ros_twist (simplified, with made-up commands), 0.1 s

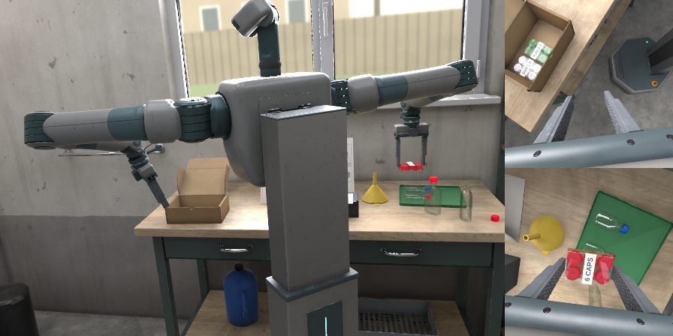R 263 -752 171, 0 0 -100, -50 -86 0, 91. L 484 264 161, 1 -34 -94, -100 -3 0, 60. Base. Camera -1075 592 690, 88 -40 -26, -43 -90 -8

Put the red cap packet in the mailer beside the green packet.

right_twist: {linear: {x: 0.157, y: 0.174, z: 0.038}, angular: {x: -0.04, y: -0.01, z: 0.36}}
right_gripper: {position: 0.080}
left_twist: {linear: {x: 0.000, y: 0.000, z: 0.000}, angular: {x: 0.00, y: 0.00, z: 0.00}}
left_gripper: {position: 0.060}
cmd_vel: {linear: {x: 0.000, y: 0.000}, angular: {z: 0.00}}
